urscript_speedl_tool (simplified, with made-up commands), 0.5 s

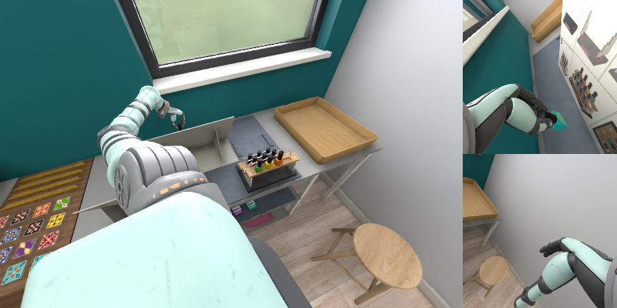R 508 114 -16, 0 100 0, 86 0 50, 81, tips 13 -10 103, 18 89 104, 3 90 105. L -300 510 639, -10 99 -9, -72 -14 -68, 12, tips 13 -25 105, 17 -51 106, 3 -49 105. Base. Head 60 48. Camera 673, -4 76 64, 100 5 0

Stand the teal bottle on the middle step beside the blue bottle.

right: speedl(in_tool([-0.001, 0.001, 0.001, 0.00, 0.00, 0.00]), a=5)
right: rq_move(0)
right: set_thumb([0.000, 0.000, 0.000])
right: set_index([0.000, 0.000, 0.000])
right: set_middle([0.000, 0.000, 0.000])
left: speedl(in_tool([0.109, -0.137, -0.100, 0.01, -0.13, 0.93]), a=5)
left: rq_move(255)
left: set_thumb([0.000, 0.000, 0.000])
left: set_index([0.000, 0.000, 0.000])
left: set_middle([0.000, 0.000, 0.000])
set_base([0.000, 0.000, 0.000])
set_head([0.00, 0.00])
